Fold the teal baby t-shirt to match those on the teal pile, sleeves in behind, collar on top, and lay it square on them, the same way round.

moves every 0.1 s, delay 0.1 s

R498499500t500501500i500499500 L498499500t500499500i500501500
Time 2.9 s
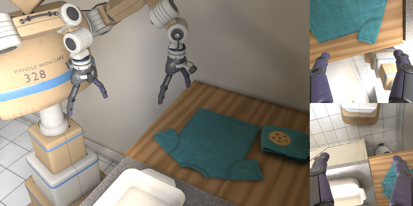C535 R440654468500600500571500570126t500426646i500574647e398577436 L516653483500600500429500430126t500575646i500426647e495575533

R497500495499501499500t500512500i500488500 L493499497499500499500t500488500i500512500
R495501488498501498500e493494493 L486501491498501498500
R493501483498502498500t500510499i500490499e489490491 L481502487498502498500t500489500i500511500
R492501482498502498500t500507499i500490499e488490491 L479502485498502498500t500493500i500511500
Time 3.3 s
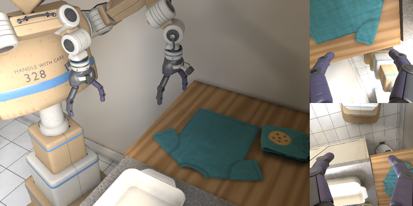C535 R439655463502600498572500569107t500438646i500561647e395575433 L512654479502600498428500431108t500562646i500438647e495575533

R492501482497502498500t500506500i500489500e488491492 L479502485497502498500t500494500i500511500
R493501482497502497500t500506500i500488500e488491493 L480502485497502498500t500495500i500511500
R494501482497502497500t500506500i500488500e489493492 L480502486497502497500t500495500i500511500
R494501481497502498500t500507500i500488500e491497490 L480502486497502497500t500493500i500511500
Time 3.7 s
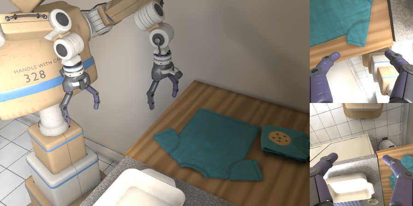C535 R437656455506600494574500567086t500446646i500548647e390571430 L504656473506600494426500433087t500555647i500451647e493575531

R493502482498502498500t500508500i500488500e493500489 L480501486497502498500t500492500i500511500
R493502482498502498500t500508500i500488500 L480502485497502498500t500492500i500511500
R493502482497502497500t500508500i500488500 L480502485497503498500t500492500i500512500
R493502482497502497500t500508500i500488500 L480502486497502498500t500492500i500512500
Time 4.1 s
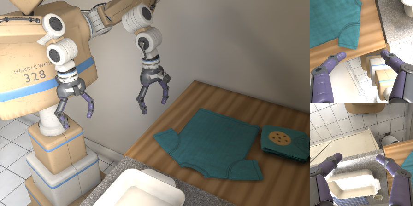C535 R435657447509599490576500565062t500455646i500534647e386571425 L496657466509599490424500435064t500545647i500464647e492575527

R493501482497502498500t500508500i500495500 L480502486497502498500t500492500i500511500
R494501482497502498500t500511500i500495500 L480502486497502497500t500489500i500506500
R494502482497502498500t500512500i500497500 L480502486498502497500t500488500i500504500
R493502483497502498500t500505500i500498500 L481502486498502498500t500495499i500502499
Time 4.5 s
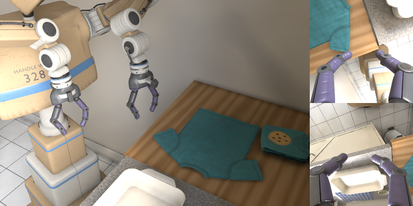C535 R433659439511598486578500563042t500468646i500527647e383571420 L488658460512598486422501437042t500533647i500474647e488575522

R495501488498502498500t500508498i500484496 L485501489498502499500t500491497i500516495
R497499495t500504500i500499500 Lt500495500i500500499
Rt500512497i500485495 Lt500490498i500511497
Rt500501501i500507502 Lt500500501i500493502
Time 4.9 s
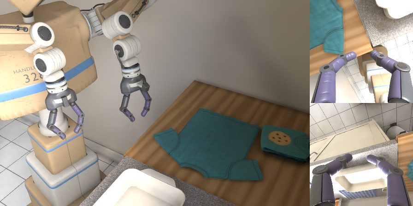C535 R431659436513598484579500561026t500476645i500519645e381571419 L484659457513598484421500439027t500524645i500481645e487576520

Li500494502
L499499501
hold
R498498501 L498498501
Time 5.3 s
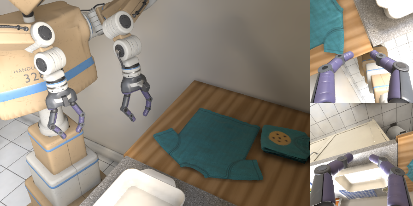C535 R431659436513598484579500561033t500475646i500525647e381571419 L485659457513598484421500439034t500526646i500476647e487576520

hold
hold
hold
B501501501
B504508510
